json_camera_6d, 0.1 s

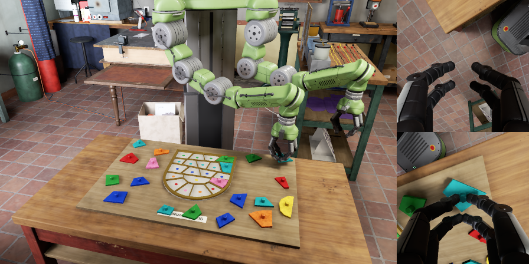R 323 95 1173, 1 87 49, 85 25 -46, 7, tips 18 -11 146, 18 12 147, -18 4 143, -18 -7 143. L 599 -4 1237, 0 87 49, -72 -34 61, 26, tips 18 21 147, 18 -21 147, -18 -21 147, -18 21 147. Base. Camera 716, -1 -87 -49
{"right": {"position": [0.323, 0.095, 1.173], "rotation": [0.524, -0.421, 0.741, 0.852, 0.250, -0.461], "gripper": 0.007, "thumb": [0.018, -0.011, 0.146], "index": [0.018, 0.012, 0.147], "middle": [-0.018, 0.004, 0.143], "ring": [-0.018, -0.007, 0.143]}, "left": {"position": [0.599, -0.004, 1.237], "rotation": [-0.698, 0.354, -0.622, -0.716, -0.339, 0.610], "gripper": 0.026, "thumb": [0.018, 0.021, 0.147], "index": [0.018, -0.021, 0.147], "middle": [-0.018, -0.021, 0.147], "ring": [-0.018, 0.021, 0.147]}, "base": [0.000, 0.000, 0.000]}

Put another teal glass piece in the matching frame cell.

{"right": {"position": [0.290, 0.085, 1.164], "rotation": [0.568, -0.407, 0.715, 0.823, 0.273, -0.498], "gripper": 0.000, "thumb": [0.018, 0.002, 0.140], "index": [0.018, -0.008, 0.137], "middle": [-0.018, -0.008, 0.138], "ring": [-0.018, 0.006, 0.138]}, "left": {"position": [0.598, -0.004, 1.237], "rotation": [-0.698, 0.355, -0.622, -0.716, -0.339, 0.610], "gripper": 0.026, "thumb": [0.018, 0.021, 0.147], "index": [0.018, -0.021, 0.147], "middle": [-0.018, -0.021, 0.147], "ring": [-0.018, 0.021, 0.147]}, "base": [0.000, 0.000, 0.000]}
